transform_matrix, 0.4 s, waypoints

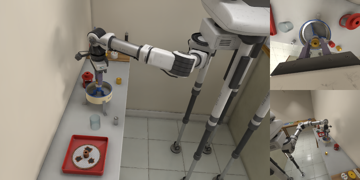R 763 131 166, 1 -1 -100, 35 -94 1, 36. Camera 684 981 801, -9 -77 -63, -100 6 7
matrix: 0.936 0.353 0.005 0.763 0.353 -0.936 -0.007 0.131 0.003 0.009 -1.000 0.166; gripper: 0.036

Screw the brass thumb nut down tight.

matrix: 0.258 0.966 0.000 0.763 0.966 -0.258 0.000 0.131 0.000 0.000 -1.000 0.166
